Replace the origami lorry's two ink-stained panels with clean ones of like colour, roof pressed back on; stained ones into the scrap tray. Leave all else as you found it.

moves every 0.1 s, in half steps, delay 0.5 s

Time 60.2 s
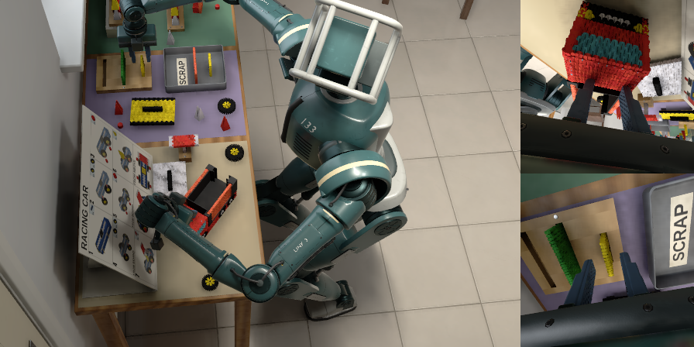C558 R421904604500600500599500511034e493847628 L466894470531582549416499554034e512864405

hold
hold
hold
R500490500502500499497
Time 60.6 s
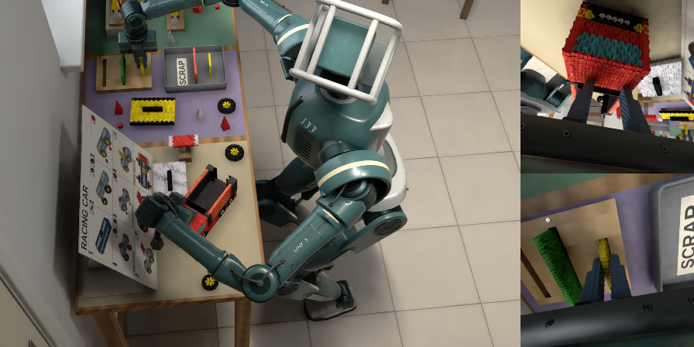C558 R421909604500600500599500511009e493849627 L466894470531582549416499554034e512864405

R500476500
R497458500
R499444498
R499426498e498474501
R502416493500498500500e498470501
R514420472500494500500
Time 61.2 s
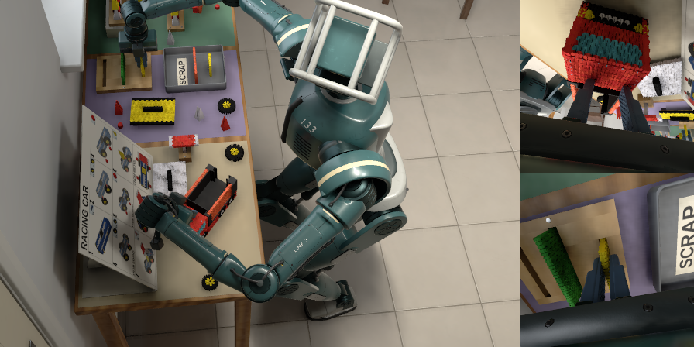C558 R422908604500600500599499511008e493848627 L466894470531582549416499554034e513864405

R531440448500488500500
R545466425500482500500
R552486415499478498500
R554498408499478498500
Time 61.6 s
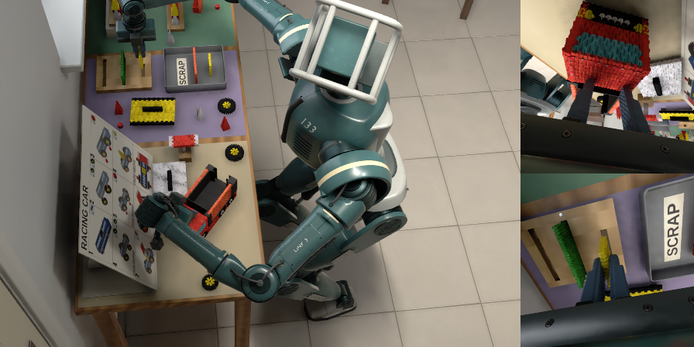C558 R422895604500600500599500511008e493845627 L466894470531582549416499554034e513864405

R554500408499478498500
R554500408500478500500e490496490
R556500407500478500500e481494484
R554502408499478498500e474498477
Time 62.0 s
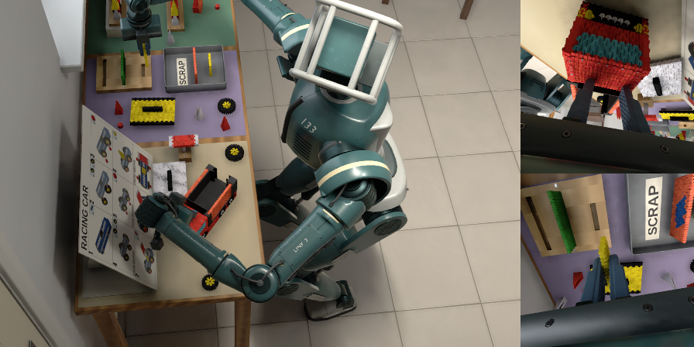C558 R429884592499600500598500521008e494841628 L466894470531582549416499554034e512864405

R554502408499478498500e470502472
R554502408499478498500e466500468
R554500408499478498500e462498461
R554500408499478498500e459498453
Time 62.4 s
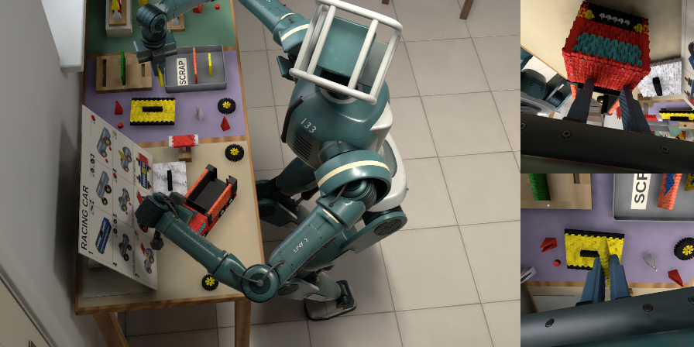C558 R441883573499600501593501537008e493842627 L466894470531582549416499554034e512864405

R554502408500476500500e455496441
R554502411500478500500e456494440
R556500410499478498500
R556500407499478498500
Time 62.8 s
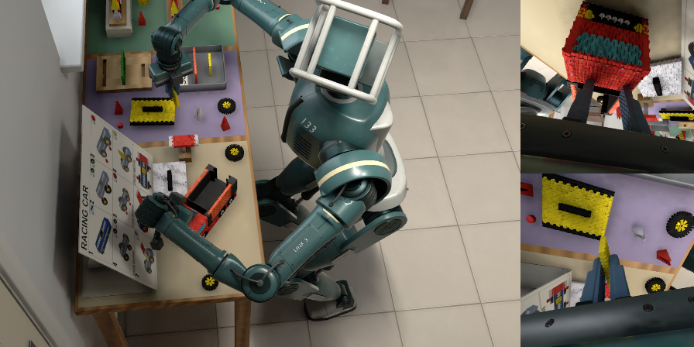C558 R453883554500600500586500551008e486841622 L466894470531582549416499554034e513863405

R554502408500478500500
R554502411500478500500
R556502410499476498500
R552504412499478498500
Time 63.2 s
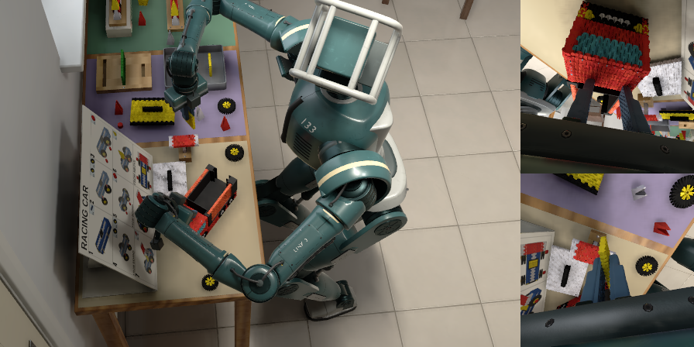C558 R465883535500600500576500565008e477840610 L466894470531582549416499554034e512864405

R549506417499480498500
R537504436500484500500
R524504458500490500500e496494454
R511502482e498492484
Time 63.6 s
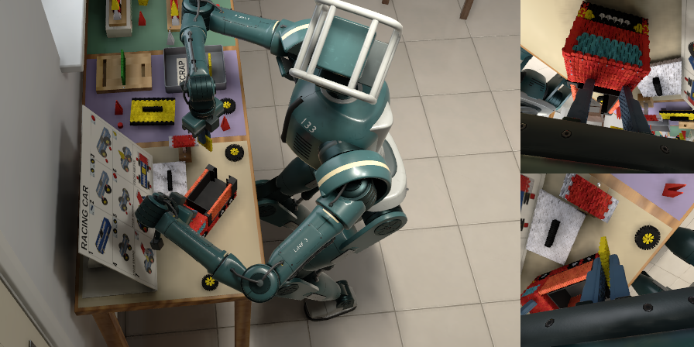C558 R477884516500600501564500577008e468840592 L466894470531582549416499554034e512864405

hold
hold
hold
R499510498499500498500
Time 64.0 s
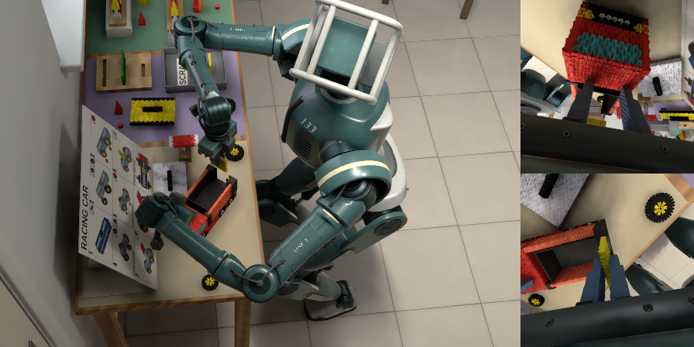C558 R486884500500600501553499585008e465840573 L466894470531582549416499554034e512864405

R499520498
R497524500
R497524500
R500530500
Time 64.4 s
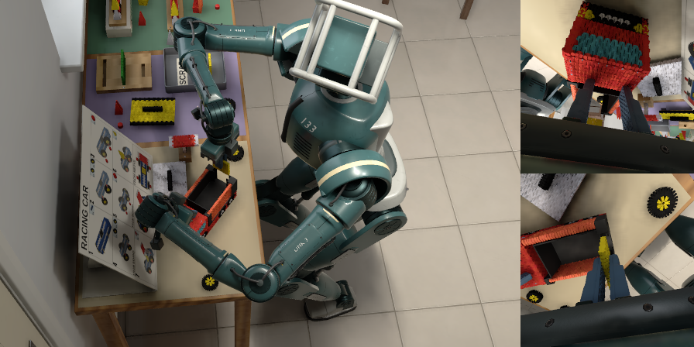C558 R487885499500600500553500585008e464839570 L466894470531582549416499554034e513863405

R500536500
R498544501
R498550501
R499544498
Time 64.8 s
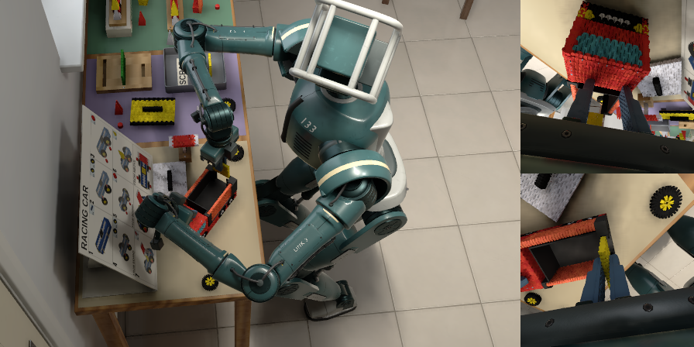C558 R487888499501600500553500585008e464841571 L466894470531582549416499554034e513863405

R499534498
R497524500
R497520500
hold
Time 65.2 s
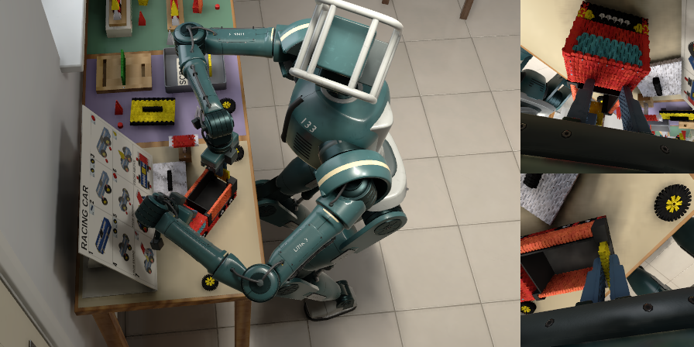C558 R487896499501600500553500585008e464845571 L466894470530582549416499554034e513863405

hold
R497506500
R497502500499500498513
hold
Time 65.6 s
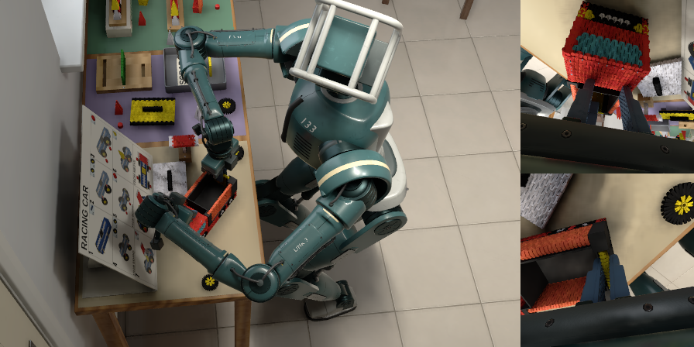C558 R487902499501600500553500585008e465849571 L466894470530582549416499554034e513863405

hold
hold
R500496500
R500482500
R497464500500502500521
